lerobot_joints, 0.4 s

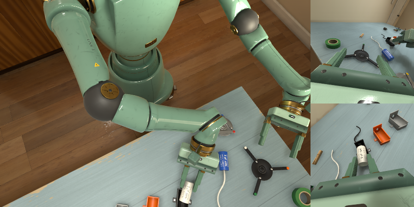R joints 100 16 -115 74 82 -108 -21, 669 -228 51, 48 -62 -62, -82 -58 -5, 29. L joints 67 5 -17 33 109 -64 113, 753 70 64, 49 -84 -25, -86 -50 0, 90. Torso joints 243. Camera 614 -327 725, -30 24 -92, 59 80 1
{"right_j1.pos": 100.2, "right_j2.pos": 16.1, "right_j3.pos": -114.6, "right_j4.pos": 73.8, "right_j5.pos": 82.2, "right_j6.pos": -107.9, "right_j7.pos": -21.0, "right_grip.pos": 26, "left_j1.pos": 66.7, "left_j2.pos": 5.0, "left_j3.pos": -16.9, "left_j4.pos": 33.2, "left_j5.pos": 109.0, "left_j6.pos": -64.5, "left_j7.pos": 113.2, "left_grip.pos": 82, "t1.pos": 242.6}

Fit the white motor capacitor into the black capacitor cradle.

{"right_j1.pos": 100.0, "right_j2.pos": 20.0, "right_j3.pos": -115.1, "right_j4.pos": 76.4, "right_j5.pos": 76.1, "right_j6.pos": -101.2, "right_j7.pos": -31.7, "right_grip.pos": 17, "left_j1.pos": 66.7, "left_j2.pos": 5.0, "left_j3.pos": -16.9, "left_j4.pos": 33.2, "left_j5.pos": 109.0, "left_j6.pos": -64.5, "left_j7.pos": 113.2, "left_grip.pos": 82, "t1.pos": 242.7}
